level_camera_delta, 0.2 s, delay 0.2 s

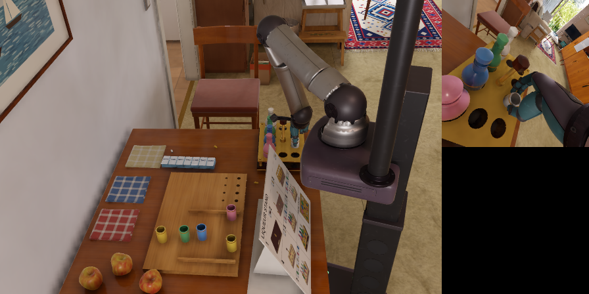R 231 1123 1485, 0 100 0, 10 0 99, 27, tips 15 26 124, 24 67 125, 6 68 125, -10 43 56, -22 42 51. Base. Camera 1200, -4 61 79, 100 7 0

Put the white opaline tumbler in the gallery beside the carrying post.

R500511500500500500485t500509498i500496499m500494498r500500500l500500500 B500500500
